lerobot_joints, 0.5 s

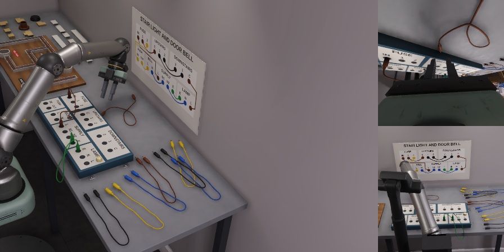R joints -25 44 -10 58 -6 113 -22, 542 137 79, -49 -36 -79, 59 -81 0, 26. Torso joints 345. Base. Camera -154 -1389 1168, 49 64 -59, 83 -55 9
{"j1.pos": -24.7, "j2.pos": 43.9, "j3.pos": -10.4, "j4.pos": 58.4, "j5.pos": -6.1, "j6.pos": 113.4, "j7.pos": -22.0, "grip.pos": 23, "t1.pos": 344.7, "forward.pos": 0.0, "left.pos": 0.0, "turn_left.pos": 0.0}

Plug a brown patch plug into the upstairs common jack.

{"j1.pos": -25.4, "j2.pos": 45.1, "j3.pos": -10.5, "j4.pos": 65.8, "j5.pos": -8.4, "j6.pos": 111.6, "j7.pos": -22.1, "grip.pos": 23, "t1.pos": 344.7, "forward.pos": 0.0, "left.pos": -0.2, "turn_left.pos": 0.0}
